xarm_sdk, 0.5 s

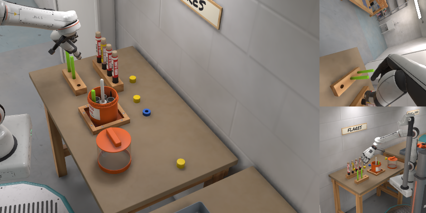R 385 387 212, 39 25 -88, -57 82 -2, 21, tips 21 37 177, 21 96 178, 9 62 105, -14 57 94, -31 56 85. Camera 409 -1141 1192, 18 74 -65, 98 -20 5
arm.set_servo_cartesian([385.3, 386.9, 211.9, -178.9, 27.7, -144.7])
arm.set_gripper_position(133)
arm.move_thumb(21.0, 36.6, 176.8)
arm.move_index(21.4, 96.4, 177.8)
arm.move_middle(8.9, 62.0, 105.3)
arm.move_ring(-14.2, 57.4, 93.9)
arm.move_little(-30.6, 55.7, 85.0)

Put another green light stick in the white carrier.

arm.set_servo_cartesian([368.7, 442.0, 196.3, -179.5, 28.2, -142.4])
arm.set_gripper_position(134)
arm.move_thumb(21.0, 36.7, 176.0)
arm.move_index(21.2, 96.3, 177.7)
arm.move_middle(8.8, 62.2, 104.9)
arm.move_ring(-14.3, 57.4, 94.1)
arm.move_little(-30.3, 55.7, 85.0)
